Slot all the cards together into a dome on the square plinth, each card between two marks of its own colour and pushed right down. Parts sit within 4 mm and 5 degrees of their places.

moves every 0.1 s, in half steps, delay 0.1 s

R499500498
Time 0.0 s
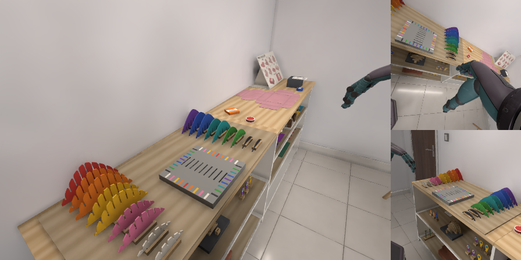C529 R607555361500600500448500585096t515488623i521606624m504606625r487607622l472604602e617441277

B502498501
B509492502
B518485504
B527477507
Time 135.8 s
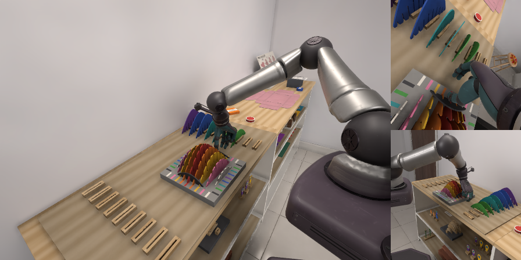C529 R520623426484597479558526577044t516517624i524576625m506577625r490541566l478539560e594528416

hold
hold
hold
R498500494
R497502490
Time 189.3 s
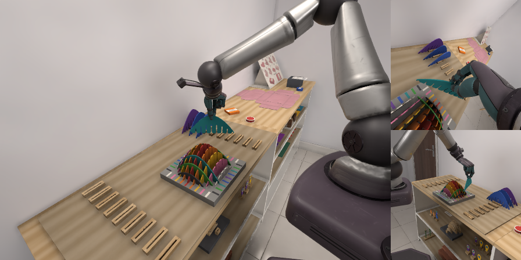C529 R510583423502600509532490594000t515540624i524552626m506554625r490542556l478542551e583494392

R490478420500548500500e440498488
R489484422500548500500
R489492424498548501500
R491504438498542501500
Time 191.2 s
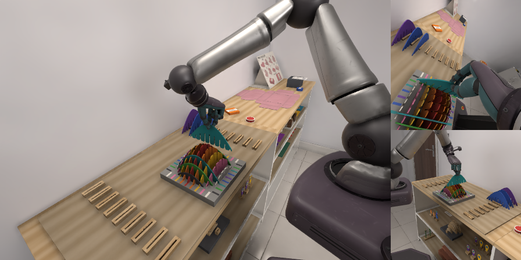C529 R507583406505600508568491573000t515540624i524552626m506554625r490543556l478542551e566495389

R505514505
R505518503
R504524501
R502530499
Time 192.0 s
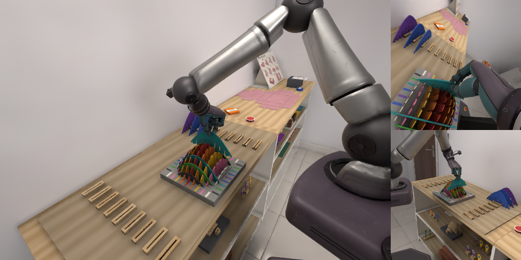C529 R508593406504600509567491574000t515540624i524552626m506554624r490543556l478542551e564499392

R502540499
R502538499
R502530499
hold
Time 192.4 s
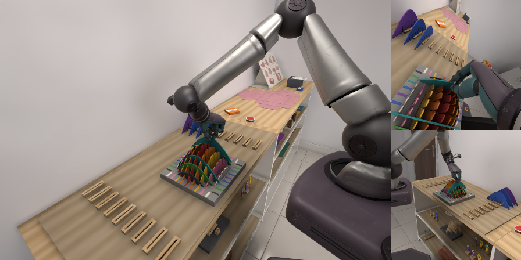C529 R507599406504600509567491574000t515540624i524552626m506554624r490543556l478542551e562502394

hold
R504504499
hold
R502502499
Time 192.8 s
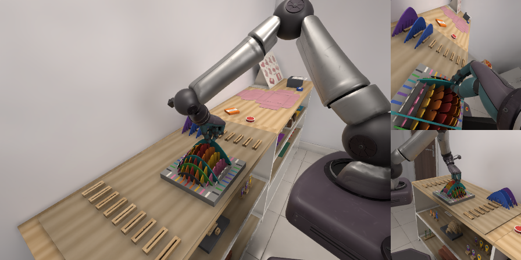C529 R508600406503600508567491574000t515540624i524552626m506554624r490543556l478542551e561502394

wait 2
R502498499t502509497i498495498m500497498
R502494499t500499500i500499500m500499500
R502488499t500498500i500502500m500502500
R502480499t500496500i501506501m500504500
R503472503498498501500t500494500i500510500m500507500r500499502l500499501
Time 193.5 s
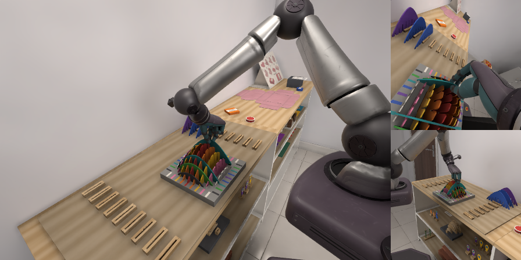C529 R507598406503600508567491574003t515537624i524554626m506556624r490543556l478542551e562501393

R503468510494494502500i500509500r500498504l500499504e525488499
R503476520491490505500t500497500i499504499m500503501r500499503l500499503e535492507
R503486526487488506500r500499506l501499506
R503498524489490505500
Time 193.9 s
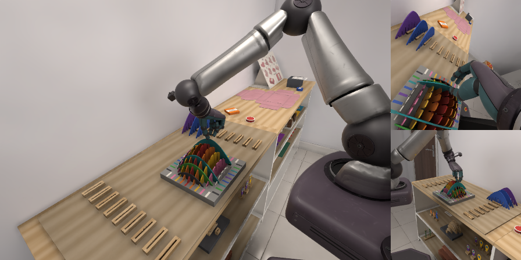C529 R508594409501600504563496577014t515533624i524562626m506561625r490541560l478540555e567499394

R502510516491492505500r500499505
R502520508l500500502
R502526501498498501500
R504528499r500500501l500499501
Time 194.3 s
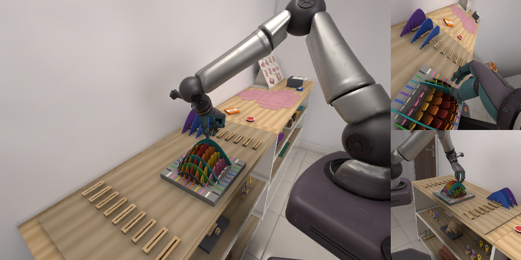C529 R507597411500600500561500580013t515533624i524561625m506561625r490540565l479540559e569500395

R503532497
R504536499
R504534499
R504526499e491518513
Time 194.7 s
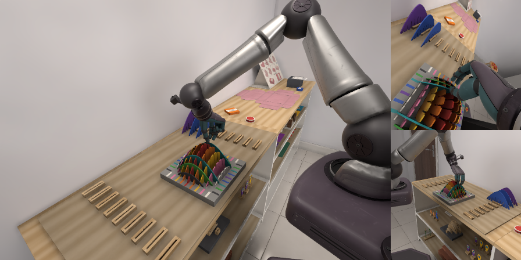C529 R507602411500600500561500580013t515533624i524561625m506561625r490540566l479539560e567503397

R504520499t500499501
hold
hold
hold
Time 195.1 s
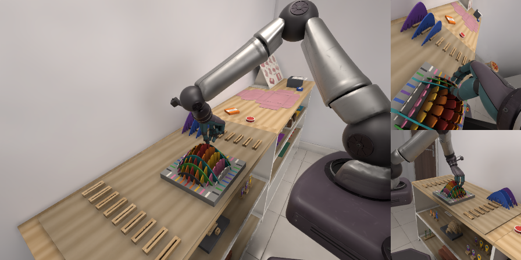C529 R507603411499600500561501580012t514534624i524561625m506561625r490540566l479539560e567504398

R505492503500496500500t501497501
R507474509502492499500
R506460528502480499500
R505456546502468499500e542478493
R503464563502460499500t500501500e550484501
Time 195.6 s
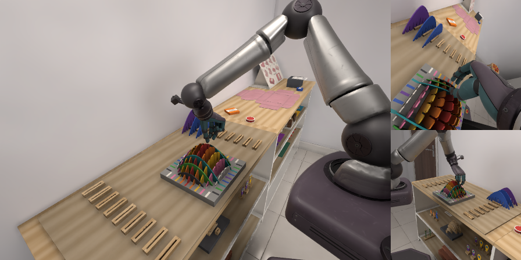C529 R507598414499600500555500584015t515531625i524561625m506561625r490540566l479539560e571500396

R504476574504456499500t500501499e551490504
R503482578504454501500e552494506
R503488578504454501500e552498508
R504490580502452501500e553502510
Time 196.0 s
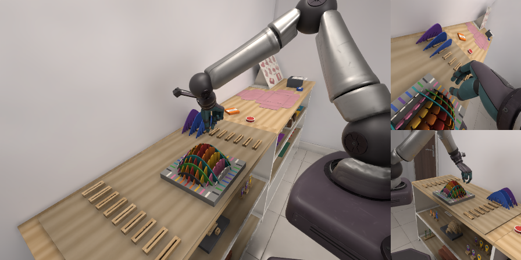C529 R508594426500600501531499595014t515532624i524561625m506561625r490540566l479539560e580499397

R504494580502452501500e551508513
R504496580502452501500e552512515
R503498578504452501500e551518519
R503498578504452501500
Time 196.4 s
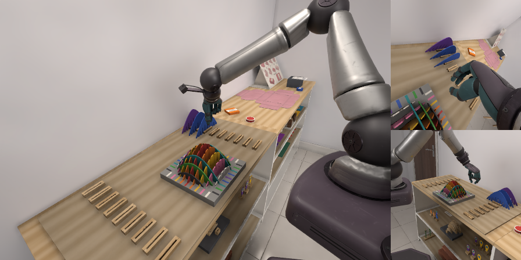C529 R508594440499600502503498600014t515532624i524561625m506561625r490540566l479539560e589501399

R503500578502452501500
R504502580502452501500
R504506580502452501500
R504506580505452503500
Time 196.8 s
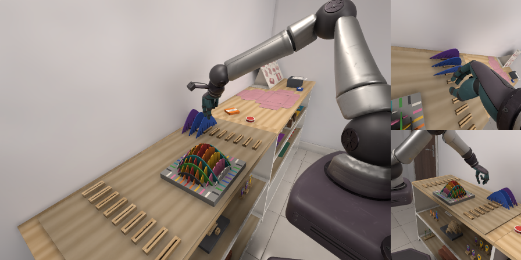C529 R508594454498600503474497596014t515532624i524561625m506561625r490540566l479539560e596506403

R503508578505452503500e543558536
R503510578502452501500e542570540
R505514578502452501500e537582542
R505518578502454501500e530590541
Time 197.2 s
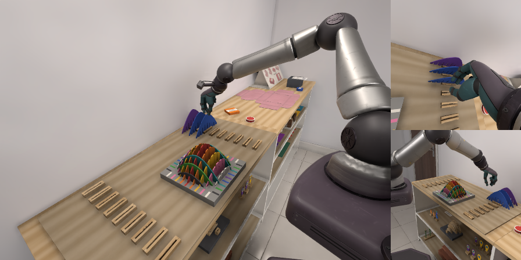C529 R508596468497600503447495585014t515532624i524561625m506561625r490540566l479539560e603517410

R502522574504454501500e524600541
R502532566504458501500e517606539
R502544553504460501500
R503548532502472501500
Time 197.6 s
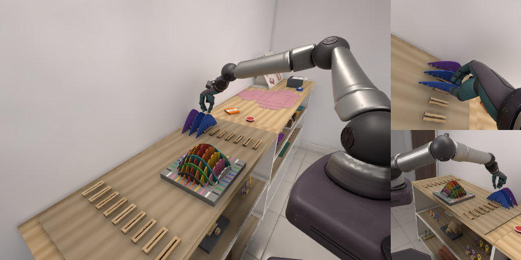C529 R508601482495600504425494566014t515532624i524561625m506561625r490540566l479539560e607535417

R502544514
R501528502
hold
hold
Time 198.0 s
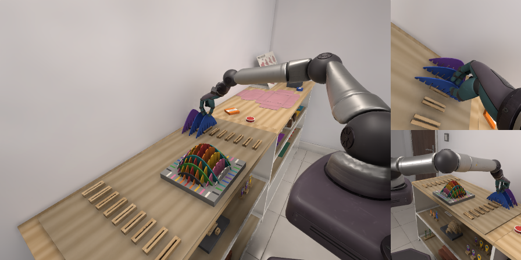C529 R509607484494600504421493561014t515532624i524561625m506561625r490540566l479539560e607541418

hold
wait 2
R499498496
hold
hold
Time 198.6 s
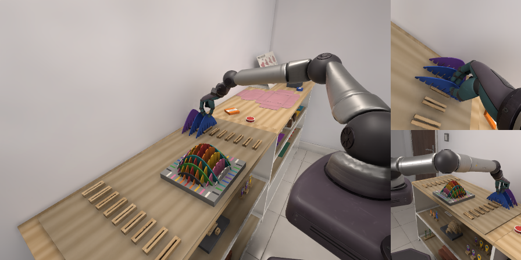C529 R508607484494600504421493561014t515532624i524561625m506561625r490540566l479539560e607541418

hold
R501498496t500504500i500495500m501495500
R500498494
Ri500495500m500495500
Rt500504500i500494500m500494500
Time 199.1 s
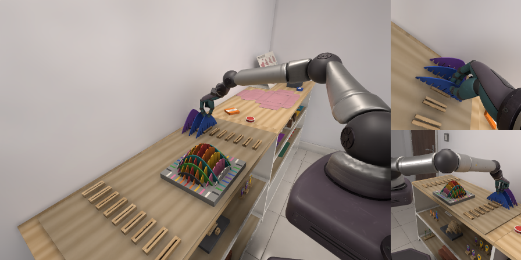C529 R508607483494600504421493561006t516536624i524557626m507556625r490540566l479539560e607540418

Ri500494500m500495500
Rt499503501m500495500
R499490498t500502499i500498499m500498499
R499480498t501509497i499496498m499496498r500500499l500501499
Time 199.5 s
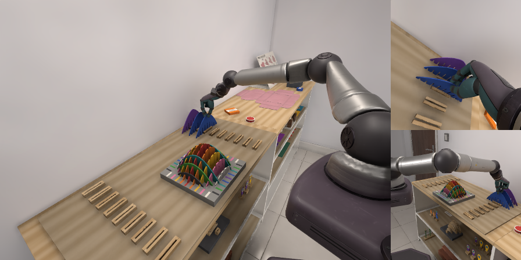C529 R508607483494600504421493561001t515537625i524552626m507552626r490540566l479539560e607540418

R499466498t502516494i498494497m499494496r500500497l501500497
R501460498t502517494i498493497m499493496
R501468498t502517494i498492497m499491496r500500497l501500497
Ri498491497r500500497l501500497
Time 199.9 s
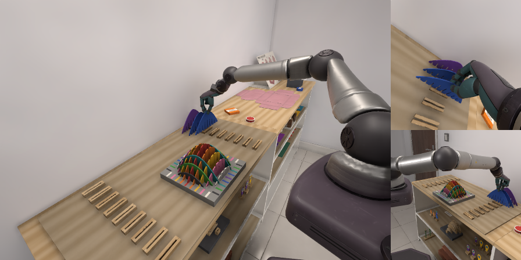C529 R508601483494600504421493561000t516539624i524552625m506552625r491540562l479539556e607537417

Rt501516494
Rr499500497l500500498
Rr499500497l500500498
hold
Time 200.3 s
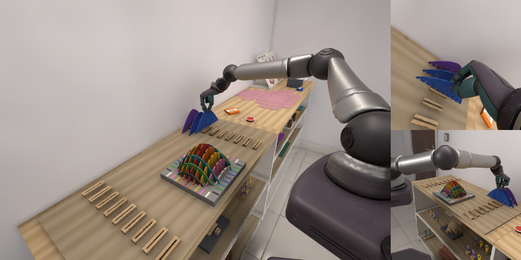C529 R508601483494600504421493561000t515539624i524552626m505551626r490540559l479539554e607537417

R500490492500492500500r500501498l500501498
R499474482500478500500
R498458463500466500500e521520500
R496450441500458500500r500501499l500501499e527518499
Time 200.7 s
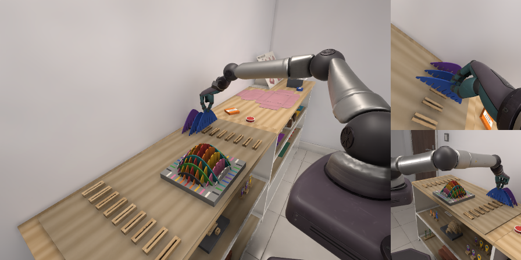C529 R508598481494600504415493553000t515539624i524552626m505551626r490541557l479540552e609538417

R492446419500454500500
R489448408501454502500
R489452401501452502500r500501499l500501499
R488456399500452500500
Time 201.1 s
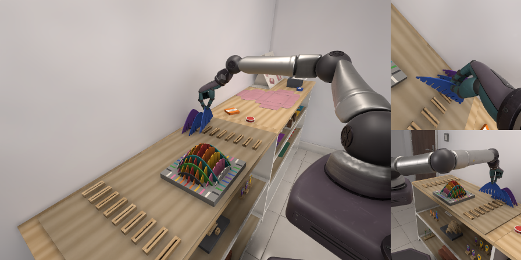C529 R506589466493600502404492528000t515539624i524552626m505551626r490542557l478541551e614539416

R490458397500452500500e512510499
R490460397498452501500
R490462397498452501500
R490462397498450501500
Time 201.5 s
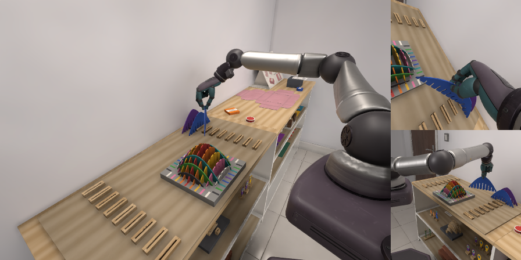C529 R504582449492600500400492499000t515539624i524552626m505551626r490542556l478542551e616540416

R487464396498450501500
R487466394498450501500e485510506
R489470393500452500500e481510507
R489472393500452500500e477510508
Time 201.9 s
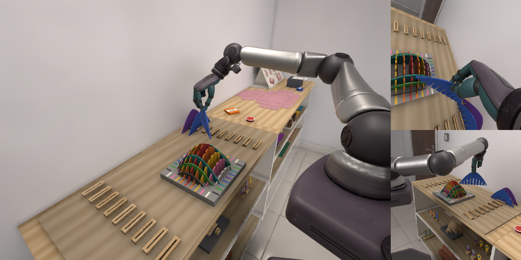C529 R502576431492600498405492470000t515539624i524552626m505551626r490542556l478542551e614541416

R489472393501452502500
R489474393499452502500
R489478393498452501500
R489482393498454501500
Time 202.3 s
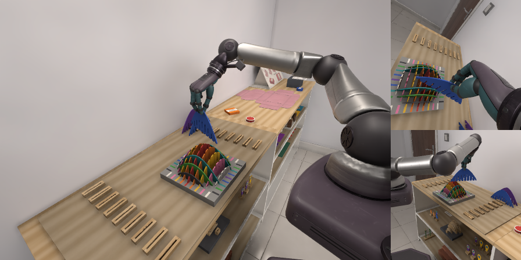C529 R500572410493600495420491441000t515539624i524552626m505551626r490542556l478542551e610542418

R488490397500454500500e453508511
R489498408500454500500e451514512
R492510427500458500500e451520512
R495520454498466501500e465526510
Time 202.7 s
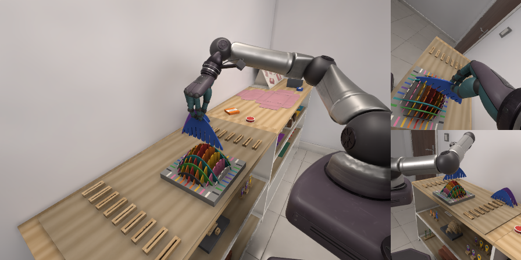C529 R498571396494600494436491424000t515539624i524552626m505551626r490542556l478542551e602543420

R499522475498478501500e477522506
Re488514503
R501506496500496500500
R501500498
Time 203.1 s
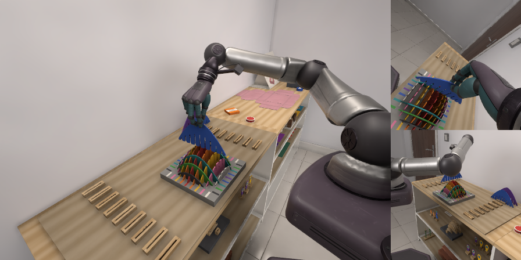C529 R498574393494600492444491418000t515539624i524552626m505551626r490542556l478542551e599546420

hold
R502498499
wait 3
R502500501
hold
hold
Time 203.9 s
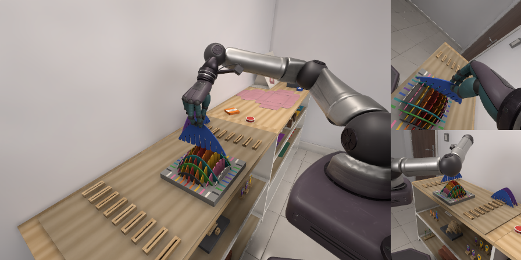C529 R498574393494600493444491418000t515539624i524552626m505551626r490542556l478542551e599546420

Rt500516493m500492495r499501500
hold
hold
R501504496
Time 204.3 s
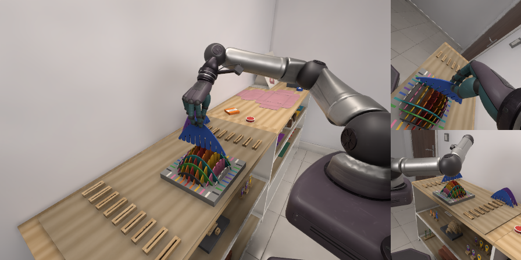C529 R498575393494600493444491418000t515539624i524552626m506551625r490543556l478542551e599546420

R498510494
R498514494
R499518496
R501526498
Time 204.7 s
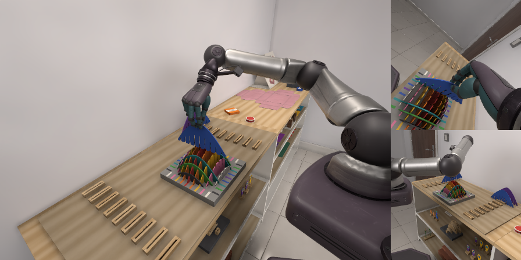C529 R497577393494600493444491418000t515539624i524551626m506551625r490543556l478542551e599547421

R502534499
R502538499
R502540499e505526503
R501544498e505528503
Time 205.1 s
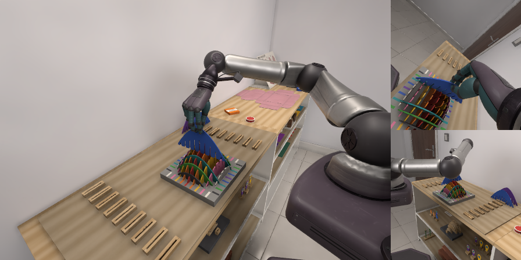C529 R497582393494600492444490418000t515539624i524551626m506551625r490543556l478542551e600550421

R501546498e505530503
R501544498t501516494m500493497
R502544499
R502544499
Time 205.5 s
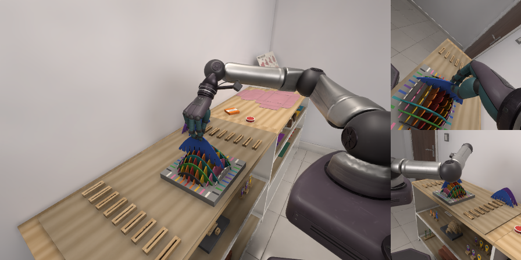C529 R497589393494600493444491418000t515538624i524551626m506551625r490543556l478542551e600554421

R502544499
R502534499
R502522499
hold
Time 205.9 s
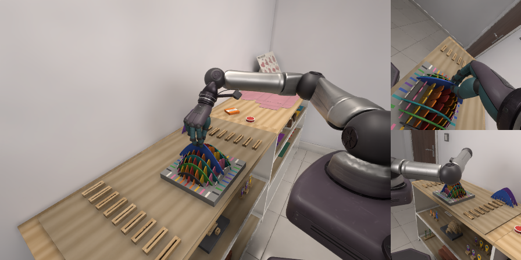C529 R498595393494600492444490418000t515538624i524551626m507551625r490543556l478542551e601556421

R500506500
hold
hold
hold
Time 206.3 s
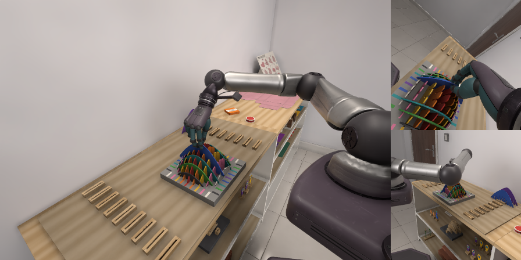C529 R498596393494600493444491418000t515538624i524551626m507551625r490543556l478542551e601557421

R500500500t501512496i498494498m499495498
R500496500t500504499i499498499m500498499
R500490500t500499500i500501500m500501500
R500480500500502500500t500497500i501504500m500503500
R497470497502502499500t500495500i500507501m500505500
R495466495505504496500t500493500i500509500m500510500r500498503l500498504e485478500
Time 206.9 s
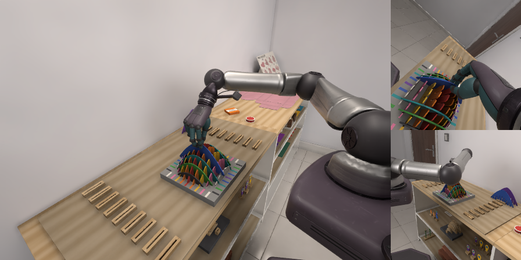C529 R497594393494600493443491418003t515536624i524554626m507553625r490543556l478542551e600555421

R485476492509504493500t500496500i500506499m500507500r500498506l500499503e477472500
R479486491512506490500t500499500i500503499r500499504l501498506
R481498491510506491500r500500503l501499503
R488508493507504494500r500500502l500500502
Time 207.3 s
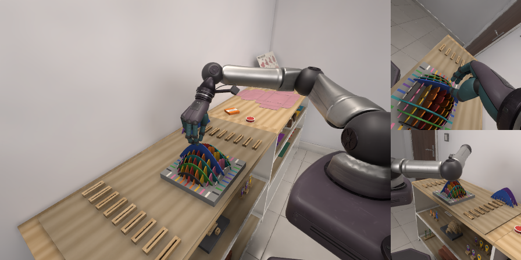C529 R495590392498600498441497419015t515531624i524561625m507561625r490541561l478540555e596549421

R495518497503502497500l500500502
R499524498r500500502
R500528500r500500502
R501530498r500500502l501500502
